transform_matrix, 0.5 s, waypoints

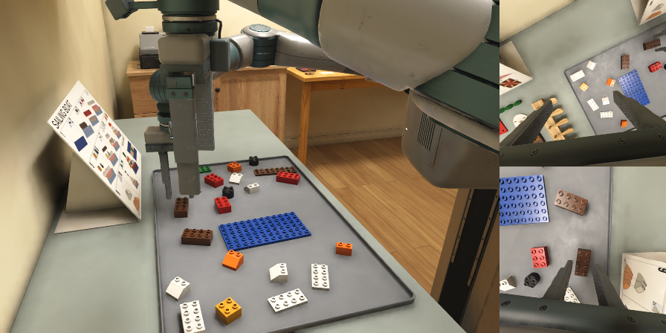R 686 24 858, 0 0 -100, 99 13 0, 43. L 573 351 1091, 0 0 -100, 0 -100 0, 128. Camera 487 804 1295, 3 -91 -42, -100 -4 0
right matrix: -0.129 0.992 0.001 0.686 0.992 0.129 -0.001 0.024 -0.001 0.001 -1.000 0.858; gripper: 0.043
left matrix: 1.000 0.000 0.000 0.573 0.000 -1.000 0.001 0.351 0.000 -0.001 -1.000 1.091; gripper: 0.128

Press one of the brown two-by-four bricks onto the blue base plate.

right matrix: -0.129 0.992 0.000 0.686 0.992 0.129 -0.001 0.022 -0.001 0.000 -1.000 0.827
left matrix: 1.000 0.000 0.000 0.573 0.000 -1.000 0.001 0.350 0.000 -0.001 -1.000 1.091
